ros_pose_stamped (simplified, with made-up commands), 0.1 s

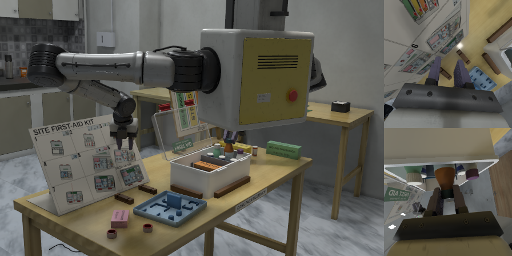R 368 -218 158, -39 58 -71, -83 -56 0, 24. L 423 232 179, 28 -19 -94, -57 -82 0, 30. Base. Camera -896 827 588, 81 -54 -23, -55 -83 3
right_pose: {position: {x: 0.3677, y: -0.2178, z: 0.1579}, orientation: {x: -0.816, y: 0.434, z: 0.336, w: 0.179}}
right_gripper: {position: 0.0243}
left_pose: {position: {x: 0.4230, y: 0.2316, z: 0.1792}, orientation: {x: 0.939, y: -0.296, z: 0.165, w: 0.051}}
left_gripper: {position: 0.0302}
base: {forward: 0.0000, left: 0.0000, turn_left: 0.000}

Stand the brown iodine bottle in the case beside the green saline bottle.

right_pose: {position: {x: 0.3677, y: -0.2178, z: 0.1529}, orientation: {x: -0.816, y: 0.434, z: 0.336, w: 0.180}}
right_gripper: {position: 0.0001}
left_pose: {position: {x: 0.4230, y: 0.2313, z: 0.1793}, orientation: {x: 0.939, y: -0.296, z: 0.165, w: 0.051}}
base: {forward: 0.0001, left: 0.0000, turn_left: 0.000}
